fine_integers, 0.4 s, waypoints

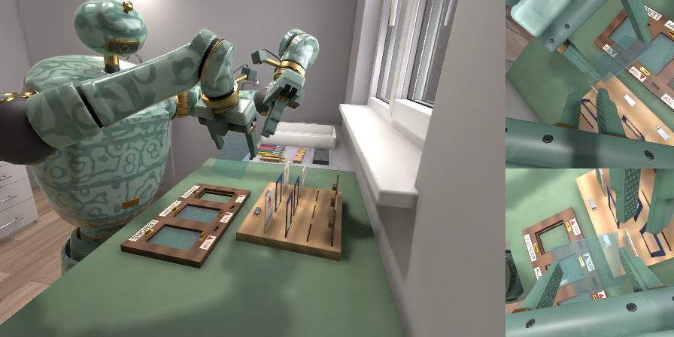R 555 34 210, -13 52 -84, 99 15 -6, 75. L 609 79 249, 2 -60 -80, -72 55 -42, 20. Base. Camera 926 -443 377, -53 78 -34, 82 57 2
55543,3393,21019,-17398,-19862,-4348,7484,60926,7851,24864,10994,-25581,8571,1957,0,0,0

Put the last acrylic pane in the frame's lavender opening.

50544,6112,16798,-22513,-16478,-2829,7198,64448,8229,20326,18500,-21604,6437,2257,10,16,-4
